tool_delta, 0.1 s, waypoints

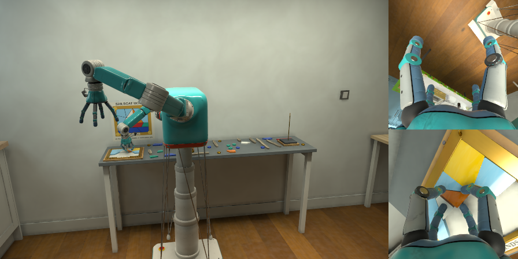R -540 704 2066, 1 91 42, -7 42 -91, 42, tips 0 -28 123, 28 0 123, 0 28 123, -27 0 123. L -408 253 1130, 0 100 0, -12 0 99, 126, tips 0 73 123, 73 0 123, 0 -73 123, -73 0 123. Base. Camera 738, -1 26 97, 100 2 0

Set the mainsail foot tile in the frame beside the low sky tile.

R500500500500500498500i499500500m500500500r500500500 L500500500 B500500500
